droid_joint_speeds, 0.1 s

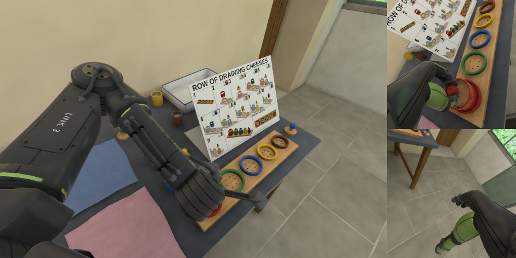R joints -44 40 92 114 87 -99 -26, 155 -569 191, 0 0 -100, 100 0 0, 96, tips 15 -12 123, 21 106 124, 4 106 125, -13 107 122, -28 104 102. L joints 93 21 -110 138 49 -99 129, 331 55 99, 0 0 -100, -99 -15 0, 15, tips 15 -31 124, 24 -61 125, 6 -61 124, -10 -43 56, -22 -42 51. Torso joints 403. Base. Head 18 45. Camera 96 23 575, 67 22 -71, 31 -95 0

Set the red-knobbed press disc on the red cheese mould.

[0.00, 0.00, 0.00, 0.00, 0.00, 0.00, 0.00, 0.00, 0.000, 0.000, 0.000, 0.000, 0.000, 0.000, 0.000, 0.000, 0.000, 0.000, 0.000, 0.000, 0.000, 0.000, 0.000, 0.00, 0.00, 0.00, 0.00, 0.00, 0.00, 0.00, 0.84, 0.000, 0.033, 0.000, 0.001, -0.029, 0.000, 0.000, -0.030, 0.000, 0.000, 0.000, 0.000, 0.000, 0.000, 0.000, 0.000, 0.000, 0.000, 0.00, 0.00, 0.00]
